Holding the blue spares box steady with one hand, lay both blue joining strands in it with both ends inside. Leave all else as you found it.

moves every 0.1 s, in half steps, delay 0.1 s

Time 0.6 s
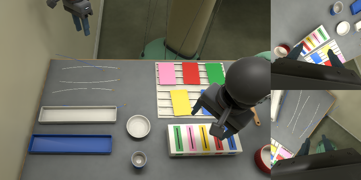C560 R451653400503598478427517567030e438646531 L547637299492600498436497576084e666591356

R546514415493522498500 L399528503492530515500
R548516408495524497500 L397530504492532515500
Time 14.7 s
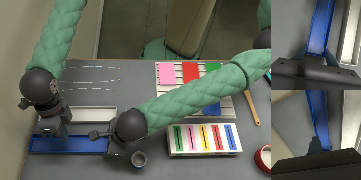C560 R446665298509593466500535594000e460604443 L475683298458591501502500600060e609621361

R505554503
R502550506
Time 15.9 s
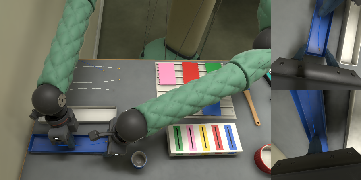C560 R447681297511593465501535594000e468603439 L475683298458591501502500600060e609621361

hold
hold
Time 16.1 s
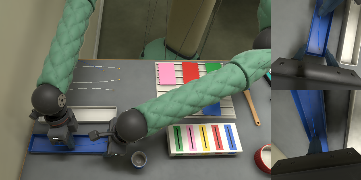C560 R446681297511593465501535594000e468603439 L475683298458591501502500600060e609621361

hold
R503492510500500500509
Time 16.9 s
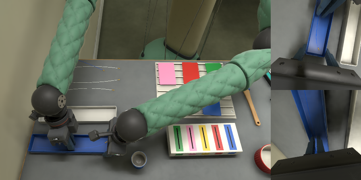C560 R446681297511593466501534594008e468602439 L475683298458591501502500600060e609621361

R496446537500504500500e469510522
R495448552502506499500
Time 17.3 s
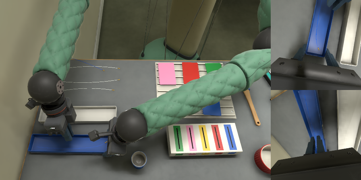C560 R446671303509594466503534594008e458610449 L475683298458591501502500600060e609621361

R498488613509514502500
R498488611509514502500
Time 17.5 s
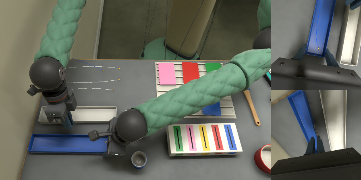C560 R446669314507594467507532594008e452618459 L475683298458591501502500600060e609621361

R498490611509514502500e467540572
R498492611509516502500e469536572 L501496502
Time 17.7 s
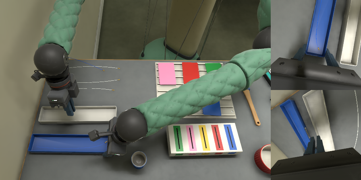C560 R446667325504595470512530595008e448624469 L475683298458591501502500600060e609621361

R498496611509516502500e475534570
R497504614509514502500e480534573 L501496502
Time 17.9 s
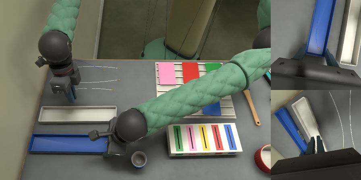C560 R446666337502596472517527595008e444629479 L475683298458591501502500600060e609621361

R496510612509514502500e484530572
R498514611509514502500e486528571
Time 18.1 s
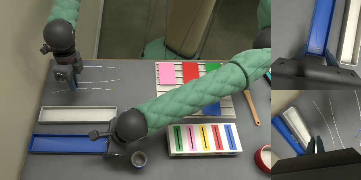C560 R445667352499597475523524594008e440635493 L475683298458591501502500600060e609621361

R498514611509514502500e488528570
R498514611509516502500e488526572
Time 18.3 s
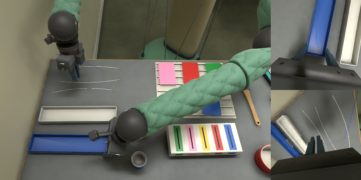C560 R445668361498597478527522594008e439637498 L475683298458591501502500600060e609621361

R497512601508514500500e490520566
R498512590506512500500e494514558
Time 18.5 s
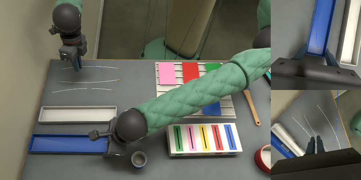C560 R445670375495598481533519592008e437641511 L475683298458591501502500600060e609621361

R498510576507510502500e495512547
R499508561505508503500e498508534
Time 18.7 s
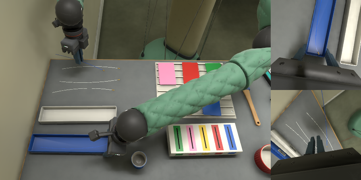C560 R445671382495598483536518591008e437642515 L475683298458591501502500600060e609621361

R500504535
R500500513502502499500
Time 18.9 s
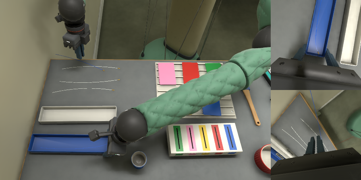C560 R445672389493599485539516591008e436643521 L475683298458591501502500600060e609621361

hold
hold
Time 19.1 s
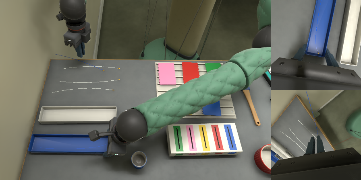C560 R445672390493599485540516590008e436643521 L475683298458591501502500600060e609621361

hold
R499498504
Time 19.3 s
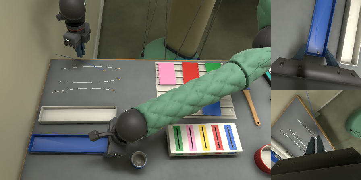C560 R445672389493599486540516590008e436643521 L475683298458591501502500600060e609621361

hold
R500500506
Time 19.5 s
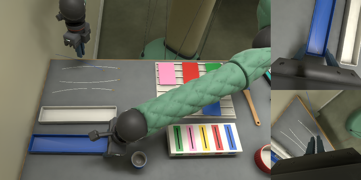C560 R445672390493599486540516590008e436643521 L475683298458591501502500600060e609621361

hold
hold
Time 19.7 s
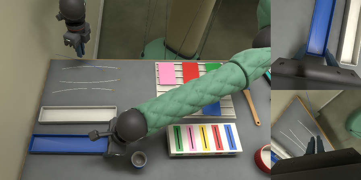C560 R445673390493599486540516590008e436643521 L475683298458591501502500600060e609621361

hold
Re509504487
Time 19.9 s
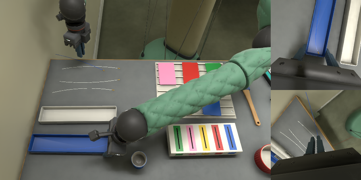C560 R445673390493599486540516590008e436643522 L475683298458591501502500600060e609621361

Re523516487
Re528518488
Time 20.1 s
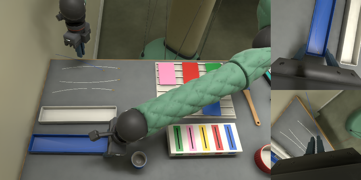C560 R445673390493599486540516590008e439645521 L475683298458591501502500600060e609621361

hold
hold
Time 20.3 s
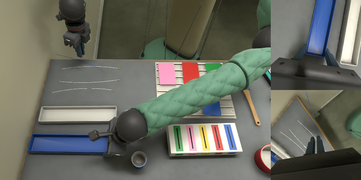C560 R445673390494599486540516590008e440646521 L475683298458591501502500600060e609621361

hold
R498514501507498496506
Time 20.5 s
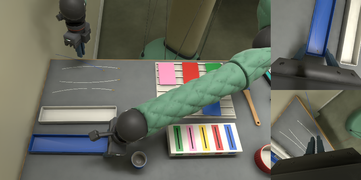C560 R445673390493599486540516590008e440646521 L475683298458591501502500600060e609621361

R500532500517498493500
R500544500519498492500
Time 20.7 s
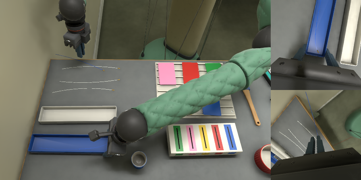C560 R445675390496599489539511591013e441646519 L475683298458591501502500600060e609621361

R501546502517500493500
R501536504509500495500
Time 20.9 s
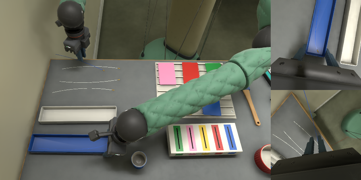C560 R445679390498600495539505592014e442646517 L475683298458591501502500600060e609621361

R499526504503500497500
R499514504502500499500
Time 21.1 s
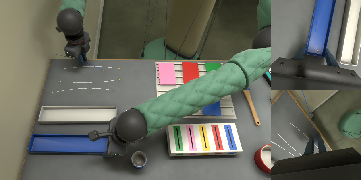C560 R445684390500600499539501592014e443646516 L475683298458591501502500600060e609621361

L499496504
L499496502
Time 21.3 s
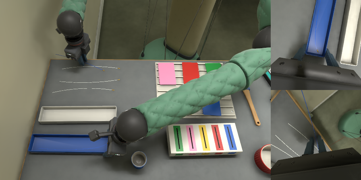C560 R445685390500600500539500592014e443647516 L475683298458591501502500600060e609621361

hold
R501504502500500500497
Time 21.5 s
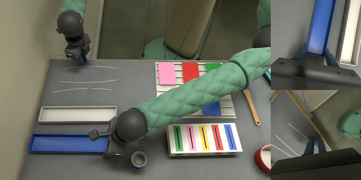C560 R445685390500600500539500592014e443647515 L475683298458591501502500600060e609621361

hold
hold
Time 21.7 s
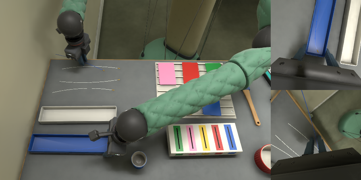C560 R445685390500600500539500592011e443647515 L475683298458591501502500600060e609621361

R499504504500500500497
hold
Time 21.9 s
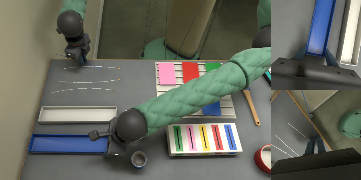C560 R445685390500600500539500592007e443647515 L475683298458591501502500600060e609621361

R501504504500500500497
hold
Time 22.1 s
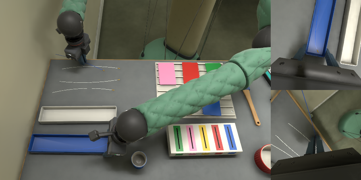C560 R445685390500600500539500592007e443647515 L475683298458591501502500600060e609621361

hold
R501500504
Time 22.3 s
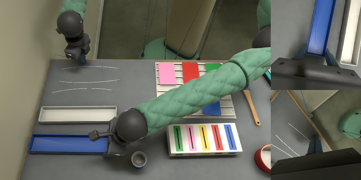C560 R445685389500600500539500592000e443647515 L475683298458591501502500600060e609621361

R501486504496500501500
R502468506490500503500
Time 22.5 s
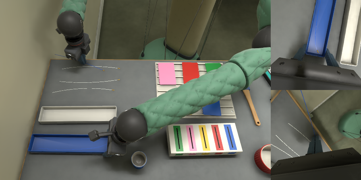C560 R445685389500600500539500592001e443647515 L475683298458591501502500600060e609621361

R502444506485500507500
R502430506483500507500e483490507
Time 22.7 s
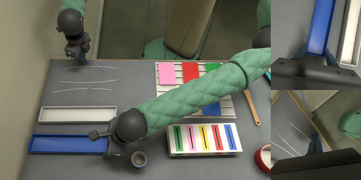C560 R445681390498600496539505592001e442647518 L475683298458591501502500600060e609621361

R501432504485500507500
R499446504489500505500
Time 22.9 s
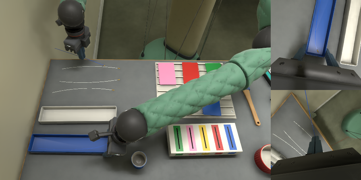C560 R445675390496600491539510592001e441646519 L475683298458591501502500600060e609621361

R499470504
R501490502498500501500
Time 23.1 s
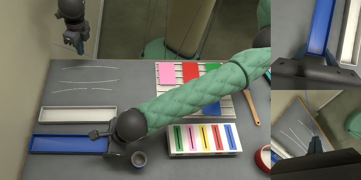C560 R445669390494599487539515591001e440646520 L475683298458591501502500600060e609621361

hold
hold
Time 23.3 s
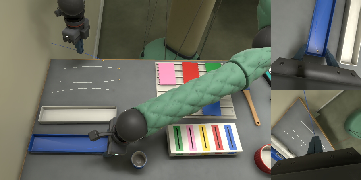C560 R445668390494599486539515591001e440645520 L475683298458591501502500600060e609621361

hold
hold
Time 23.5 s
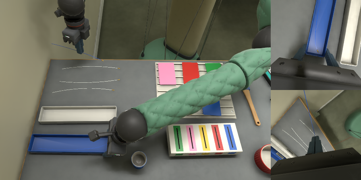C560 R445668390494599486539515591001e440645520 L475683298458591501502500600060e609621361

R501496504
hold
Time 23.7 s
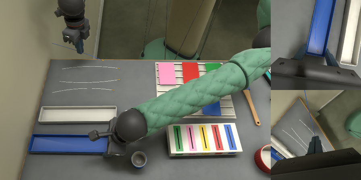C560 R445668390494599486539515591001e440646520 L475683298458591501502500600060e609621361

hold
hold
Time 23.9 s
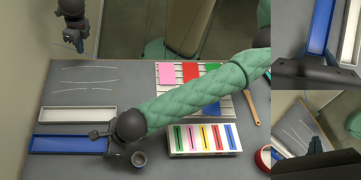C560 R445668390494599486539515591001e440646520 L475683298458591501502500600060e609621361

hold
R501496475498496499500
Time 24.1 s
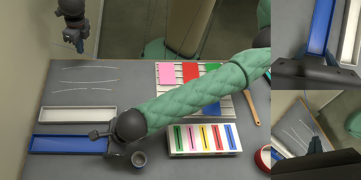C560 R445668390494599486539515591001e440646520 L475683298458591501502500600060e609621361

R502496443496492499500
R505496419494490500500
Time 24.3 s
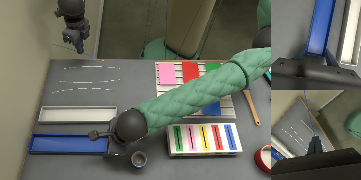C560 R446668388494599485538516591001e440645518 L475683298458591501502500600060e609621361

R505496407492488500500e510476416
R504494403492488500500e509472412
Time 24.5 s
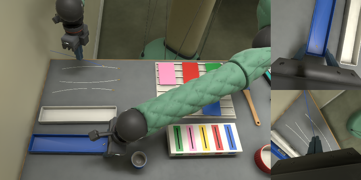C560 R446668377495598483533518593001e442643507 L475683298458591501502500600060e609621361

R503492399491488498500e514468408
R505494398491486498500
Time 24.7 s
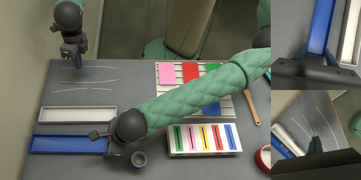C560 R446668368496598481530520593001e442641503 L475683298458591501502500600060e609621361

R504492396491486498500
R504494401492488500500
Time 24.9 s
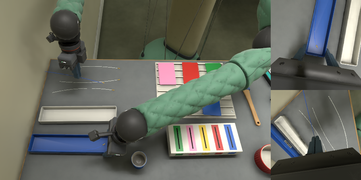C560 R447668354498597477524523594001e445636490 L475683298458591501502500600060e609621361

R505494398492486500500
R505494398491486498500
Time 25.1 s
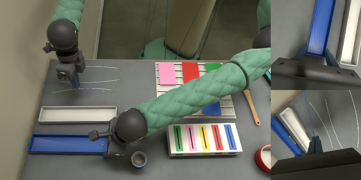C560 R447668343499597475520525595001e447632480 L475683298458591501502500600060e609621361

R503492399489488499500e530446405
R503494399489488499500e533440402
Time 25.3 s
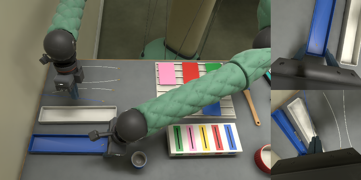C560 R447668334501596473516527595001e449630476 L475683298458591501502500600060e609621361

R504496403492488500500e541434400
R506498408492488500500
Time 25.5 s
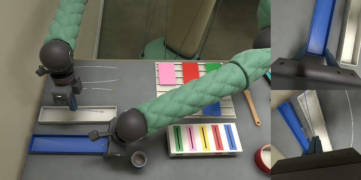C560 R447667323503595470512530595001e452625467 L475683298458591501502500600060e609621361

R503498420494490500500
R501502433494494500500
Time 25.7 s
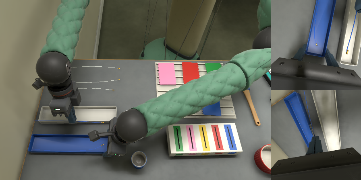C560 R448668313504595468508532595001e456619458 L475683298458591501502500600060e609621361

R501502448
R499500475498498501500
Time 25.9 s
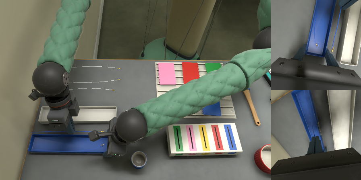C560 R448668304505594466505533594001e460613450 L475683298458591501502500600060e609621361

hold
hold
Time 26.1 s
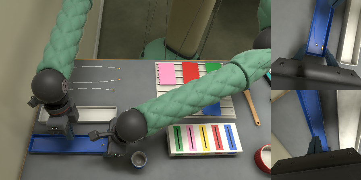C560 R448669300506594466504534594001e462609446 L475683298458591501502500600060e609621361

hold
hold
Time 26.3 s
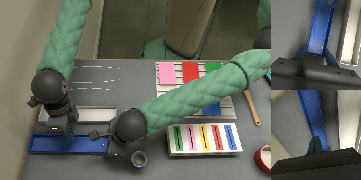C560 R448669301505594466504534594001e462609447 L475683298458591501502500600060e609621361

R501496504
hold
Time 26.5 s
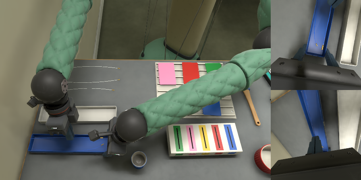C560 R448669301505594466504534594001e462609447 L475683298458591501502500600060e609621361

hold
hold
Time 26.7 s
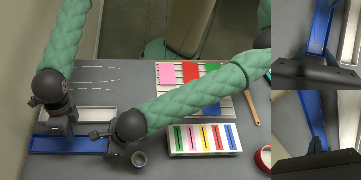C560 R448669301505594466504534594001e462609446 L475683298458591501502500600060e609621361

R509510502
R516528499498498501500
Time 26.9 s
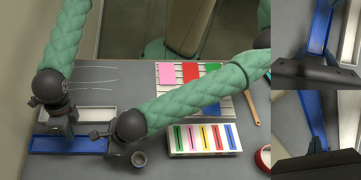C560 R448669301505594466504534594001e462609447 L475683298458591501502500600060e609621361

R515540500
R507540502
